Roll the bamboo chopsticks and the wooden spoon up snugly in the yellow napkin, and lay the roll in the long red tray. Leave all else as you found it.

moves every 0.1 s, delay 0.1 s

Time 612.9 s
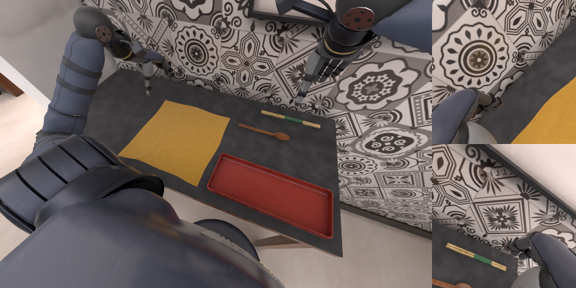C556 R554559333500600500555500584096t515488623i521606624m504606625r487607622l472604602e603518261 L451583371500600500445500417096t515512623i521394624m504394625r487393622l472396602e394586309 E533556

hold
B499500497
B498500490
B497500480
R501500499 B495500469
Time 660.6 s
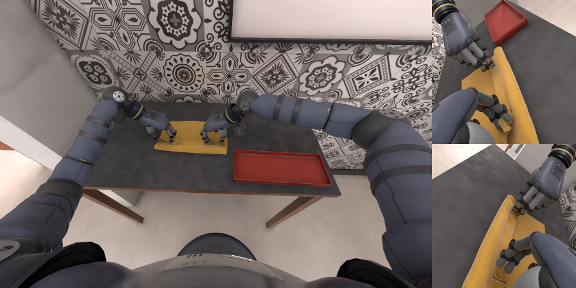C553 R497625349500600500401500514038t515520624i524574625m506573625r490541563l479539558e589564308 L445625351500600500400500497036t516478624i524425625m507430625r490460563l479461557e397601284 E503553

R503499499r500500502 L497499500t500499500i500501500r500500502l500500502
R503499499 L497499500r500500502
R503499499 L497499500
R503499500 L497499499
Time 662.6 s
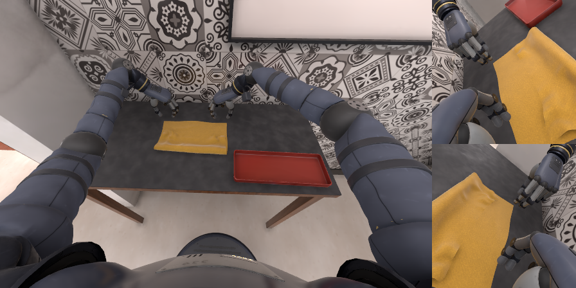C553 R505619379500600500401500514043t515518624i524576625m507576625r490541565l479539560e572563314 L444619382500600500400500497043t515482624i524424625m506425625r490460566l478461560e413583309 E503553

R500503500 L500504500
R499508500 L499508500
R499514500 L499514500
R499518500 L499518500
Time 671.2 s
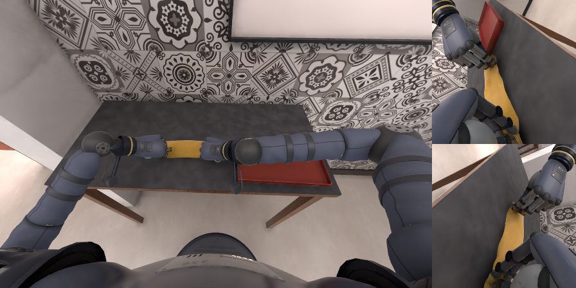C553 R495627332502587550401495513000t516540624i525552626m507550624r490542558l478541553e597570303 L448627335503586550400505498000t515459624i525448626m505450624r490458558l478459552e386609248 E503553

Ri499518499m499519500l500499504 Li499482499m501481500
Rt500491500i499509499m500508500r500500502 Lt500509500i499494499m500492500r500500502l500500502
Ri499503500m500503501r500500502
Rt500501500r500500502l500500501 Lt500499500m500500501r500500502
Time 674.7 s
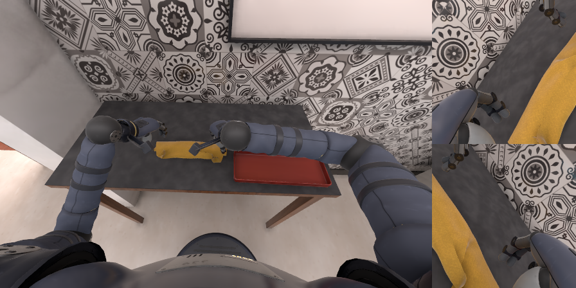C553 R503616340507599511471492596056t515512624i524582626m506582625r490541566l479539560e586580304 L442616343494599511461508408056t515488625i524418625m506418625r490460566l479461559e405619262 E503553

R504498505495516504500 L497498505495483496500
R505499504495516504500 L496498505495484496500
R504499504496514504500 L497498505496486497500
R503499503497511503500 L498499503497490498500
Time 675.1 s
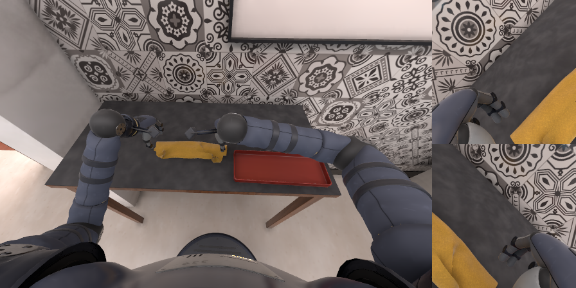C553 R504615341502600502496498600056t515512624i524582626m506582625r490541566l479539560e583582304 L441615345498600503486502401056t515488625i524418625m506418625r490460566l479461559e410620267 E503553

R502499502498507502500 L499499502498493499500
hold
R500499500500501500500
L500500500500500500500
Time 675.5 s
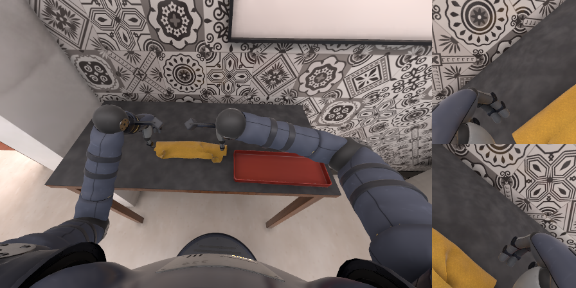C553 R505615342500600500505500600056t515512624i524582626m506582625r490541566l479539560e583583304 L440615345500600500495500400056t515488625i524418625m506418625r490460566l479461559e412620268 E503553

R500500500
hold
R501504502 L500504502
R501509505 L500509505
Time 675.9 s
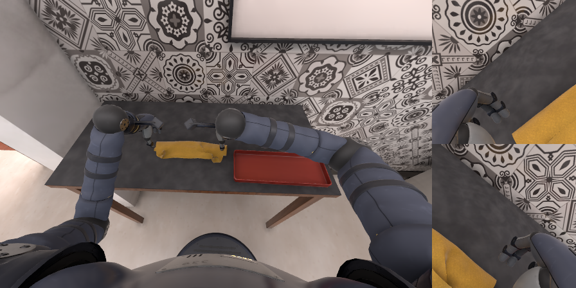C553 R505615342500600500505500600056t515512624i524582626m506582625r490541566l479539560e583583304 L440615346500600500495500400056t515488625i524418625m506418625r490460566l479461559e412620268 E503553

R501516508 L501515509500501500500
R501521508500501500500 L502520510
R501521505 L501521506
R500519501e502506496 L500520501
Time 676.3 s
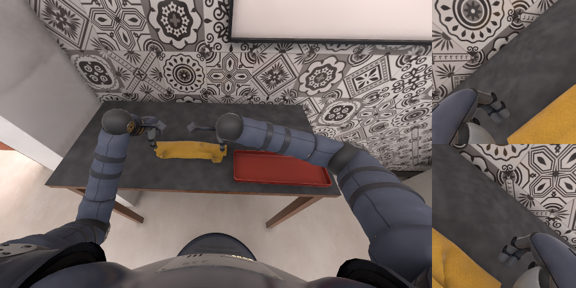C553 R505624345500600499506501600056t515512624i524582626m506582625r490541566l479539560e583586302 L441624349500600500494500400056t515488625i524418625m506418625r490460566l479461559e412621265 E503553

R500516496e502504497 L500517497
R500513494 L500513494
R500509494 L500509494
R500505496 L500505496
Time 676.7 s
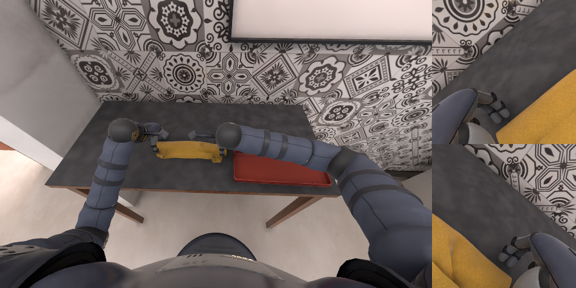C553 R505630344500600500506500600056t515512624i524582626m506582625r490541566l479539560e583588301 L441630348500600500494500400056t515488625i524418625m506418625r490460566l479461559e412623260 E503553

R500502498 L500502498
hold
hold
Rt500506500i500495500m500495500 Lt500493500i500505500m500505500
hold
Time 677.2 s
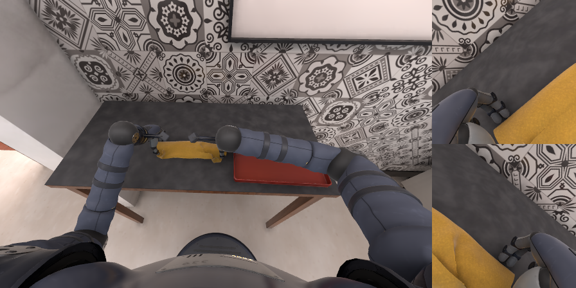C553 R505630343500600500506500600055t515512624i523582626m506582625r490541566l479539560e583589301 L441630347500600500494500400055t515488625i524418625m506418625r490460566l479461559e412623260 E503553

Ri500495500m500495500 Li500505500m500505500
Rt500504500i500495500m500495500 Lt500495500i500505500m500505500
Ri500495500m500495500 Li500505500m500505500
Rt500503500i500495500m500495500 Lt500496500i500505500m500505500
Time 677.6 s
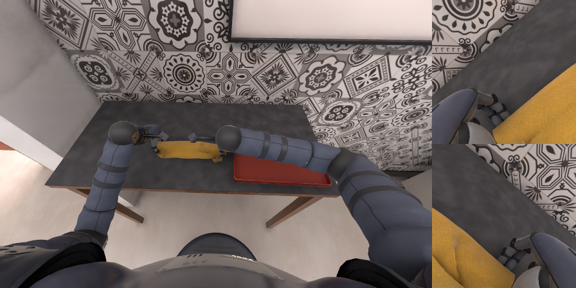C553 R505630343500600500506500600042t515518624i523575626m506575625r490541566l479539560e583589301 L441630347500600500494500400041t515481625i524425625m506425625r490460566l479461559e412623260 E503553

Rt500503500i500495500m500495500 Lt500495500i500505500m500505500
Rt499503500i500494500m500495500 Li500505500m500505500
Rt499504500i500494500m500495500 Lt500495500i500505500m500505500
Ri500494500m500495500 Lt500495500i500505500m500505500
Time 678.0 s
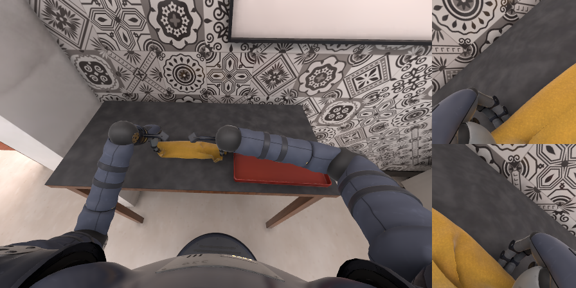C553 R505630343500600500506500600032t515521624i523568626m506569625r490541566l479539560e583589301 L441630347500600500494500400030t515476625i524431625m506431625r490460566l479461559e412623260 E503553

Rt500504500i500494500m500495500 Lt500495500i500505500m500505500
Rt500504500i500494500m500495500 Lt500494500i500505500m500505500
Rt500504500i500494500m500495500 Lt499495500i500505500m500505500
Rt500504500i500494500m500495500 Lt499494500i500505500m500505500
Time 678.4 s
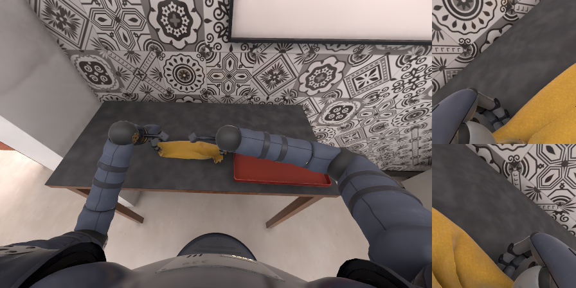C553 R505630343500600500506500600020t515526624i524560626m506562625r490541566l479539560e583589301 L441630347500600500494500400016t515469625i524438625m506438625r490460566l479461559e412623260 E503553

Rt500504500i500494500m500495500 Lt500494500i500505500m500505500
Rt500505500i500494500m500495500 Lt500494500i500505500m500505500
Rt500505500i500493499m500495500 Lt500493500i500506500m500506500
Rt500505500i500493499m500495500 Lt500493499i500506499m500506499
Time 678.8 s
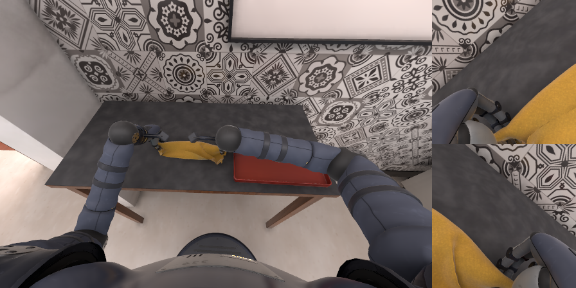C553 R505630343500600500506500600009t515531624i524553626m506556626r490541566l479539560e583589301 L441630347500600500494500400006t515464626i524443626m506443626r490460566l479461559e412623260 E503553

Rt500505500i500493499m500494500 Lt500490499i500507499m500507499
Rt500506500m500494500 Lt500493499i499507499m500507499
Rt500506500m500494500 Lt500496499i499507499m500507499
Rt500508499m500495499 Lt501488496i498506498m499506497
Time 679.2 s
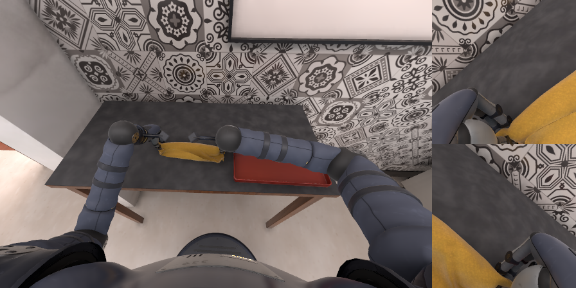C553 R505630343500600500506500600002t515533625i525549625m506551626r490541566l479539560e583589301 L441630347500600500494500400001t515462626i525446627m507447627r490460566l479461559e412623260 E503553

Rt501512497i498496499m500495497 Lt503470488i496513494m498513492r500500498l500499498
Rt503528489i495488495m498487492r500500498l500501498 Lt505456478i494519490m497519487r500500497l500500497
Rt505541479i493481491m497481487r500500497l501500497 Lt506452473i494521489m498521486
Rt506544476i492478489m496479486 Lr500500497l501500498
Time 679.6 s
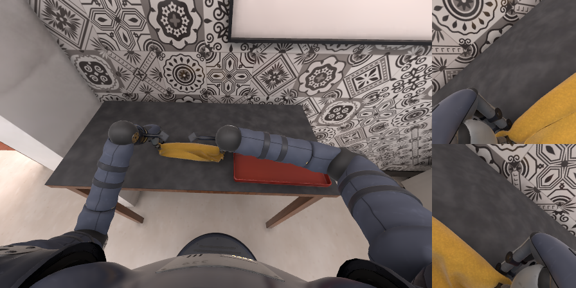C553 R505630343500600500506500600000t515536625i524550626m508549626r490541564l479539558e583589301 L441630347500600500494500400000t515461626i524447626m506448626r490460563l479461557e412623260 E503553

Rr500500497l501500497 Lr500500497l501499498
Rt506543476r500500497 Lt506454474l501499498
Rm497479486l500500498 Lr500500497l500500498
Rr500500497l500500498 Ll500500498
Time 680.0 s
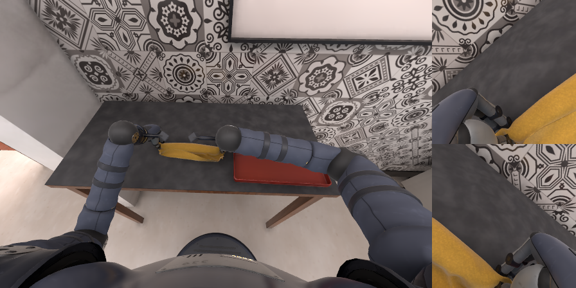C553 R505630343500600500506500600000t515536625i524548625m507549626r490540561l479539555e583589301 L441630347500600500494500400000t515461626i524447626m506448626r490460561l479460555e412623260 E503553

R501499500l500500498 L499500500r500499497l500500498
R502497499r500501497l500501498 L498497500l500499498
R503491499l500501498 L497491500r500499498
R502484499 L498483499r500499498l500499499
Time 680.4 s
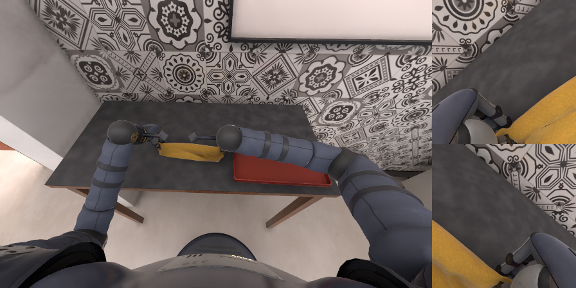C553 R506628343500600500506500600000t515536625i524548625m506549626r490541558l479540552e584588301 L440628347500600500494500400000t515461626i524447626m506448626r490459557l479459552e412622261 E503553

R501476499r499501498l500501499 L499475499l500499499
R500468499 L499469499500500500500r499499499
R500464500l500501499 L499464500r499498499
R500464500r500501499e498481510 L499463500
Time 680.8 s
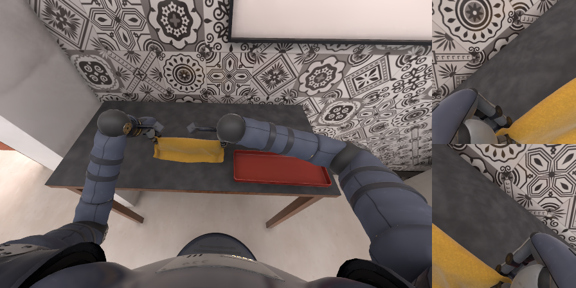C553 R506615342500600500506500600000t515536625i524548625m506549626r490542556l478541551e583583304 L440616347500600500494500400000t515461626i524447626m506448626r490458556l478458551e411620268 E503553

R501469500 L499468500r500499500
R501478500 L499477500
R500488499r500501500 L499486500
R500495500
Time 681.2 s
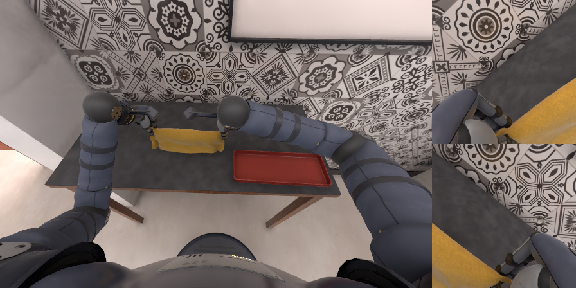C553 R506606342500600500506500600000t515536625i524548625m506549626r490543556l478541551e583578306 L440606347500600500494500400000t515461626i524447626m506448626r490457556l478458551e411616275 E503553

hold
hold
hold
hold
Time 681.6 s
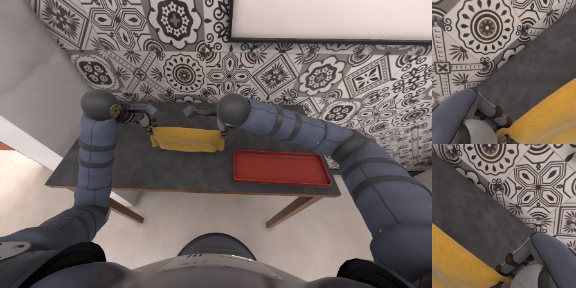C553 R506605342500600500506500600000t515536625i524548625m506549626r490543556l478541551e582578307 L440605347500600500494500400000t515461626i524447626m506448626r490457556l478458551e411616276 E503553

R507500499 L506500499
R515500498 L514500498
R528501496 L526499496
R538501494 L537499495
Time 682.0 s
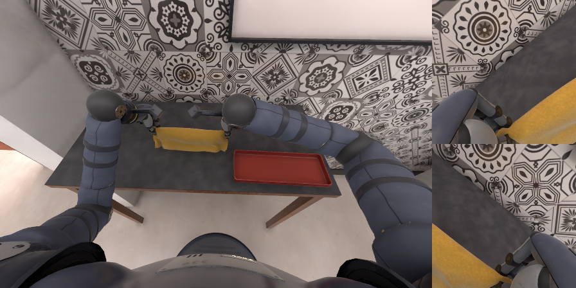C553 R510605342500600500506500600000t515536625i524548625m506549626r490543556l478541551e585578305 L444605346500600500494500400000t515461626i524447626m506448626r490457556l478458551e413616277 E503553

R545501494 L543499494
R547501494e544494474 L546500493
R547500493e544491470 L546500493
R548500493e542491466 L546499493e525498513
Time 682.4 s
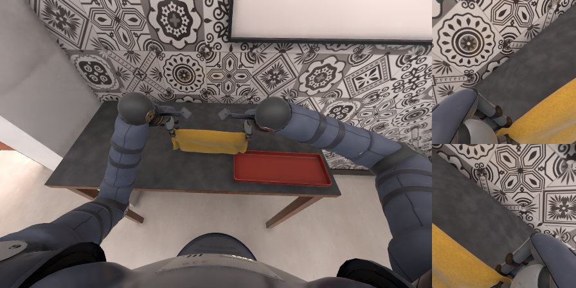C553 R532605339500600500506500600000t515536625i524548625m506549626r490543556l478541551e607576293 L466605343500600500494500400000t515461626i524447626m506448626r490457556l478458551e426617283 E503553

R548501493 L547499494e517492518
R548501493 L547500494e505484524
R548500493 L546500493e500477528
R547500493 L546500493e505475529
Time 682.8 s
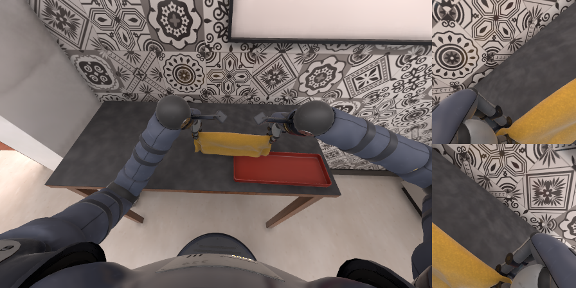C553 R552605336500600500506500600000t515536625i524548625m506549626r490543556l478541551e623571276 L486605340499600500494500400000t515461626i524447626m506448626r490457556l478458551e430611293 E503553

R547500494 L546500493e513476528
R548500494 L547500493e521479524
R548500493 L547500494e527482519
R548500493 L546499493e529481517
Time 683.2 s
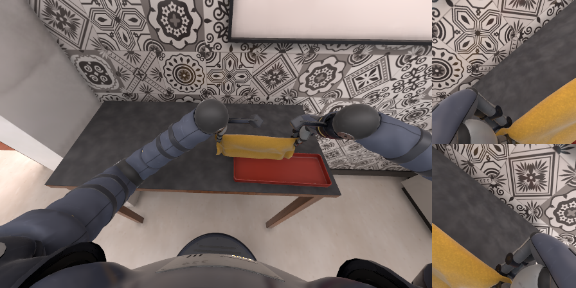C553 R570605333500600500506500600000t515536625i524548625m506549626r490543556l478541551e632565261 L504605338499600500494500400000t515461626i524447626m506448626r490457556l478458551e435603301 E503553

R545500494 L544499493e527478517
R541500495 L540500494e524477516
R531500496 L530500496e517480512
R520500497 L519500498e510484509
